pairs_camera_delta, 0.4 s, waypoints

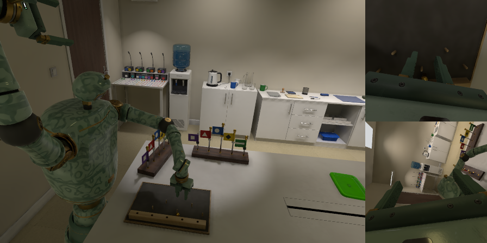R -343 -279 625, 43 -14 89, 36 93 -2, 110. L -4 392 1167, 1 87 49, 91 19 -36, 37. Base. Camera 901, 3 -92 -40

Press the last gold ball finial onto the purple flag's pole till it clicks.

R: position x=+0 y=+0 z=+0 | L: position x=-18 y=+26 z=-75 rotation rx=-0.4 ry=-13.7 rz=-6.0 | base forward=+0 left=+0 turn_left=+0.0
